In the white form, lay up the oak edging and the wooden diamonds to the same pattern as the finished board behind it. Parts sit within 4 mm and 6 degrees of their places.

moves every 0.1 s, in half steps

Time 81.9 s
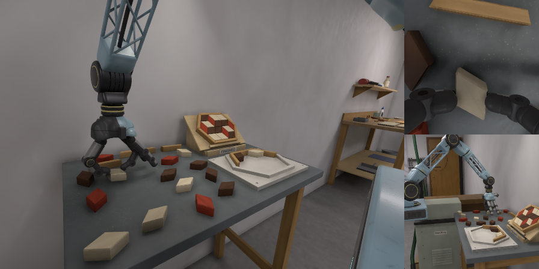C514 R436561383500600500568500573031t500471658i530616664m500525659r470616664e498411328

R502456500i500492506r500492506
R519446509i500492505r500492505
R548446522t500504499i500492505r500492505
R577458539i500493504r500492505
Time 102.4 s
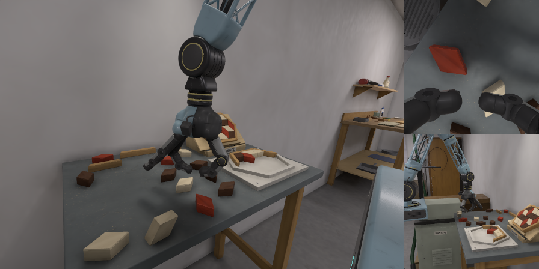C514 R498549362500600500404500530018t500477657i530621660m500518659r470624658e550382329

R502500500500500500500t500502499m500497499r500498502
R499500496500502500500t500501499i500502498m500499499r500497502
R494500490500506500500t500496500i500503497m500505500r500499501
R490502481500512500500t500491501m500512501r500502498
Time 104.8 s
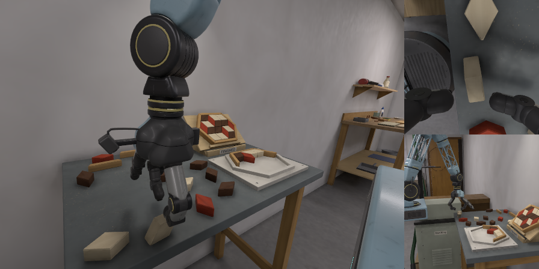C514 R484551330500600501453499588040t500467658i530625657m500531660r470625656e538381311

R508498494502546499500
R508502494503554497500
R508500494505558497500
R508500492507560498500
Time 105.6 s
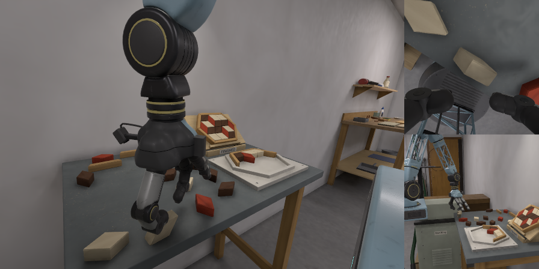C514 R488551327506600506538492592040t500467658i530625657m500531660r470625656e535381299

R506500493508558500500
R505500495506548499500
R503500495504534501500
R502500499504522501500
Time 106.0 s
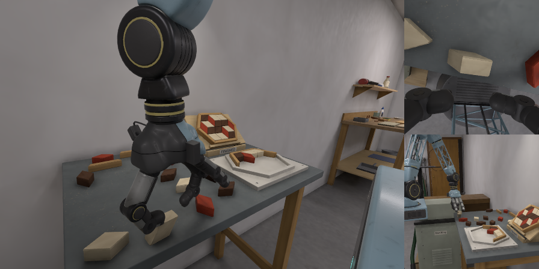C514 R489551326508599508564489576040t500467658i530625657m500531660r470625656e533381294

R502500499502514500500
hold
hold
hold
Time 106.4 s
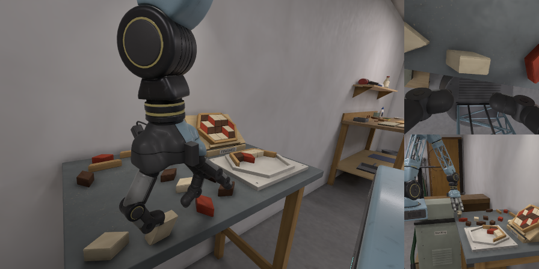C514 R489551326508599508569488571040t500467658i530625657m500531660r470625656e533381293

R500504500t500501500m500499500
R500510502t500505500m500496500
R500514502t500508500m500492500
R500514500t500511500m500490500
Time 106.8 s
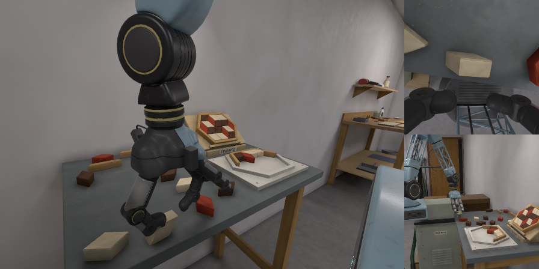C514 R489553326508599508569488571033t500471658i530625657m500527660r470625656e531382293

R502512500t500500499i500499501m500498499r500499501
R502512500t500501499i500494505m500496498r500494505
R500518500t500498500i500500501m500497500r500500501
R500524500t500503500i500501499r500501499
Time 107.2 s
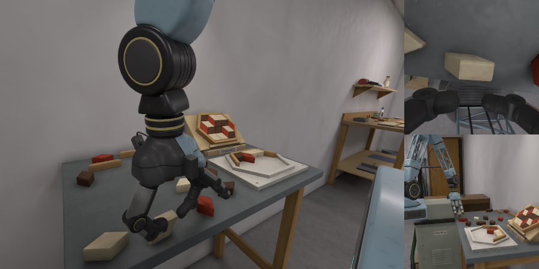C514 R489556326508599508569488572024t500474658i530622659m500521659r470622659e527383294

R500530500t500504500m500497501
R500530502t500501500m500499500
R502524500t500502499i500498502m500496498r500498502
R500516500502500500500t500501500i500501499m500499500r500501500
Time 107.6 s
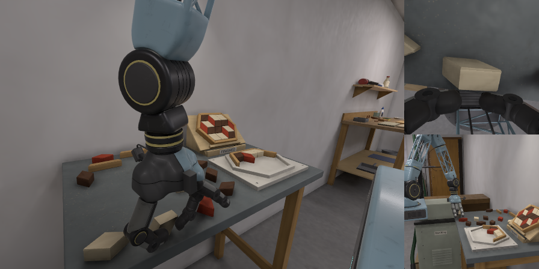C514 R489562326509599508569488571019t500476658i530624658m500519660r470624657e521387295

R497508505t500500499i500501499
R491502510t500502499i500499501m500497499r500498501
R489492512t500501500i500501500m500501500r500499500
R491484512m500499500
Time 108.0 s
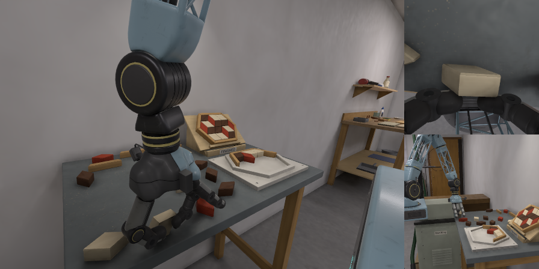C514 R487562328508599509569488571016t500478657i530625657m500517659r470619662e520388295

R490482514t500502501m500502501r500505496
R488484516r500505496
R486486517t500501500i500501499
R484486517r500503497
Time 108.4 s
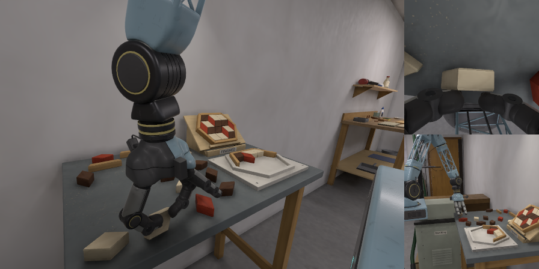C514 R485559331508599509569488571016t500479658i530624658m500518660r470623659e522386296

R484490517r500502498
R486492517
R480484522
R480476524
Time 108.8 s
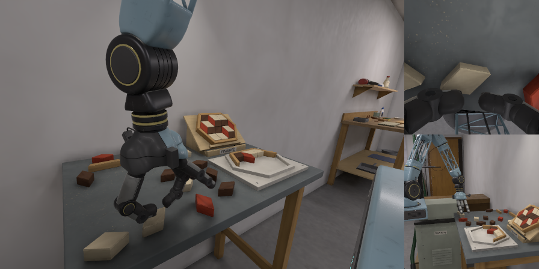C514 R481557335508599509569488571016t500479658i530623658m500518660r470624657e522386297

R482472522
R486474517
R491484510
hold
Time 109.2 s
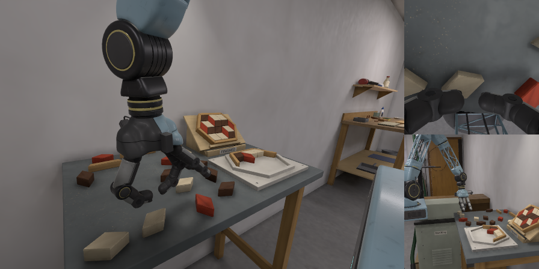C514 R478552339508599509569488571016t500479658i530623658m500518660r470625657e524385298

hold
hold
R500500498500496500500t500496500m500504500
R500502498498492500500t500493500m500507500
R500502498498484500500t500490501m500510500
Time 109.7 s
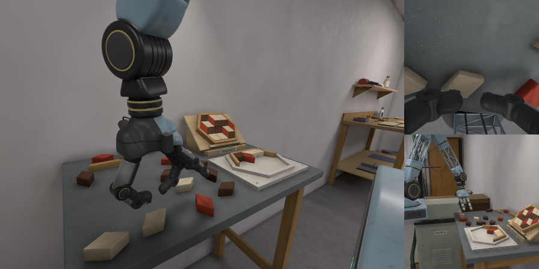C514 R478552339508599509567488573022t500476658i530623658m500521660r470625657e524385298

R500502500496476499500t500491500m500509500
R500502500494466499500t500493500
R500502498494458499500t500496500
R501502496494450501500
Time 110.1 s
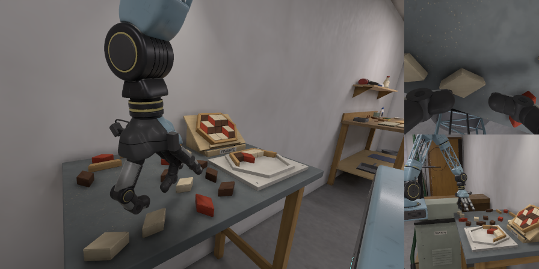C514 R478552339507599507550490586038t500468658i530623658m500530660r470625657e526385302

R501502496494444501500
R500504498494442501500
R500504498494442501500
R503504497494442501500e518498537
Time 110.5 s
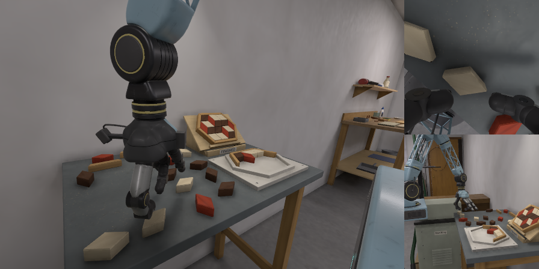C514 R478553337505600505510494599040t500467658i530623658m500530660r470625657e528384308

R503504497493442502500
R500504498493444502500
R501504496495446503500
R501504496497452503500
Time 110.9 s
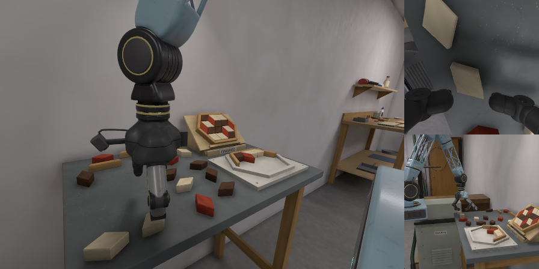C514 R478554336501600502462499592040t500467658i530623658m500530660r470625657e531384315

R502502499498464501500
R500500500498476501500
R498500500498486501500
R500500500498494500500
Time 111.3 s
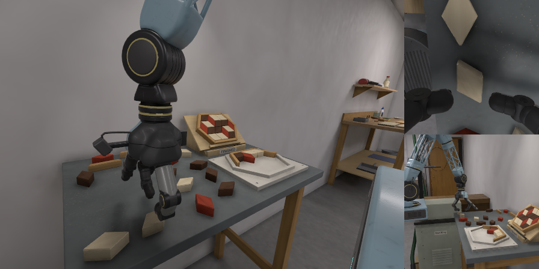C514 R478555336500600500444500583040t500467658i530623658m500530660r470625657e533384318

hold
R500500500500500500500
hold
R502502500
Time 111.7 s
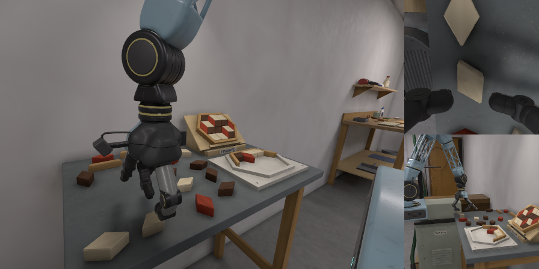C514 R478555336500600500443500582040t500467658i530623658m500530660r470625657e533385318

R500516498
R499528498
R498532500
R500530500
